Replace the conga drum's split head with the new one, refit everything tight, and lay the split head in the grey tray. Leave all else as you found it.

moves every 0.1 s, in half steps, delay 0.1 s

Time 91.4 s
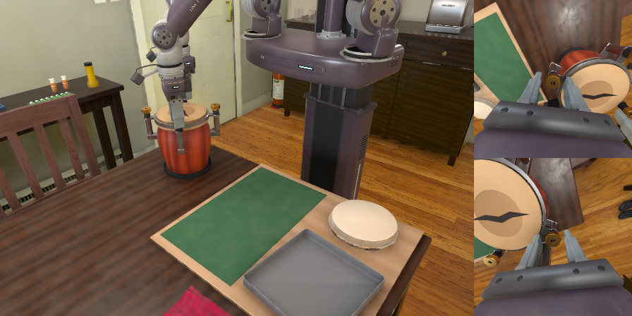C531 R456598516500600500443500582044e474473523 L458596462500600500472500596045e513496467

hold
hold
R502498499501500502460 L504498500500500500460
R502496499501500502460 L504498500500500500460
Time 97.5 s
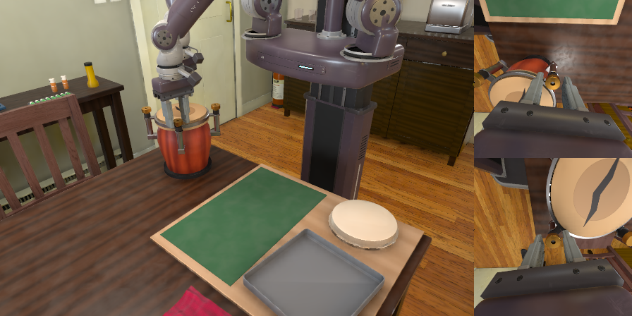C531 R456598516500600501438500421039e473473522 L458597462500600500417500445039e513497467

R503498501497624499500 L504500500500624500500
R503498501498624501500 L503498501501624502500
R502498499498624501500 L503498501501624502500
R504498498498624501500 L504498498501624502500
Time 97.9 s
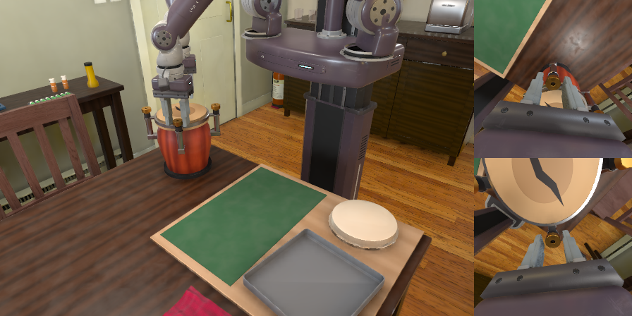C531 R456598516500600500400500499039e473473522 L458597462500600500405500531039e512497467

R504498498498624501500 L504498498500624500500
R504498500500614500500 L502498499500614500500
R503498501500574500500 L503498501502574499500
hold
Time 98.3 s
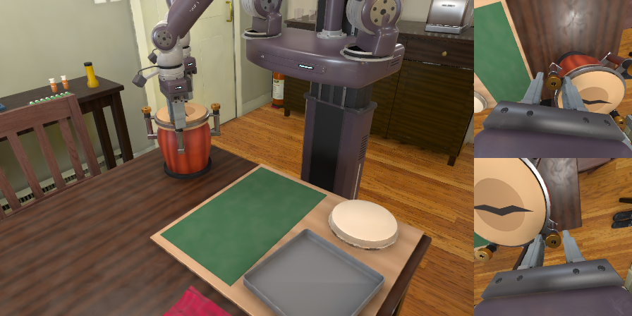C531 R456598515500600500435500576039e473473522 L458597462500600500462500593039e512497467

L502498499501504502500
R502498499500500500500
hold
hold
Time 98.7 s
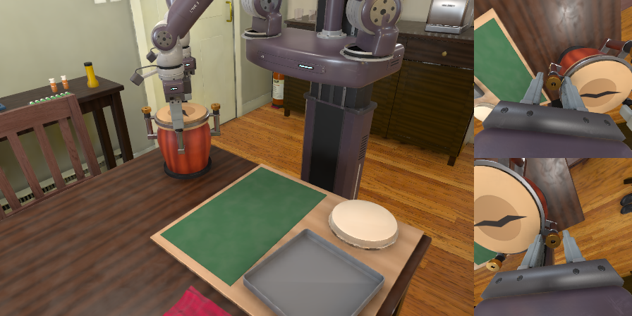C531 R456598515500600500445500584039e473473522 L458597462500600500474500597038e513497466

R503498501500500500462 L504498500500500500462
hold
hold
R504498500 L504498498
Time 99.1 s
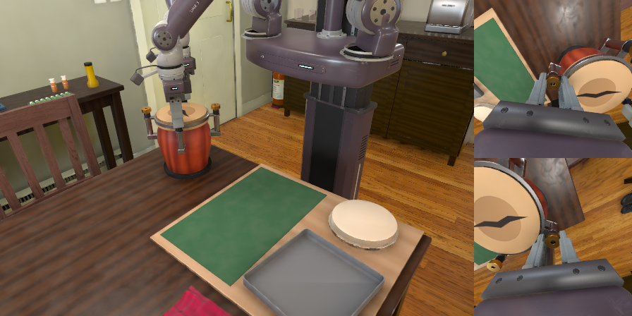C531 R456598515500600500446500584028e473473522 L458597462500600500474500597028e513497466

R504498500500492500500 L504498498500492500500
R504498500500450500500 L504498498499450498500
R504498500500404500500 L504498498497404499500
R504498500500380500500 L504498498497380499500
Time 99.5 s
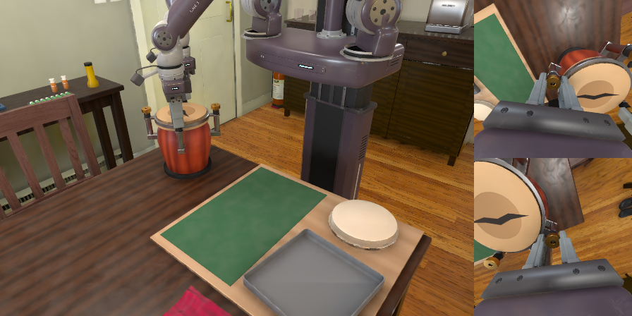C531 R456598515500600500435500576028e473473522 L458597462500600501461499592028e513497466

R504498500501376502500 L504498498497376499500
R504498500503374501500 L504498498497376499500
R504498500503374501500 L504498498499376498500
R504498500501376502500e503502501 L504498498499376498500
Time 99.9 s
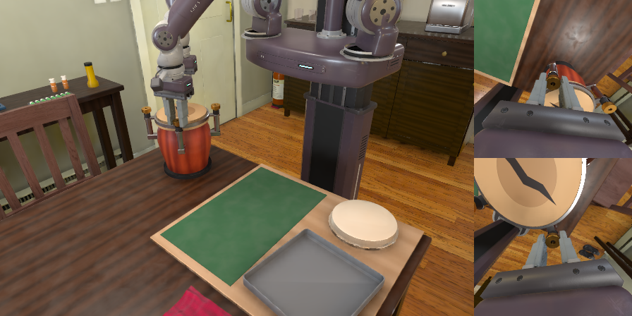C531 R456598515500600500400500498028e473473522 L458597462499600500404499529028e513497466

R503498501501376502500 L504498498499376498500
R503498501501374502500 L504498498499374498500
R503498501501374502500 L504498498499374498500
R503498501501374502500 L504498498501374497500
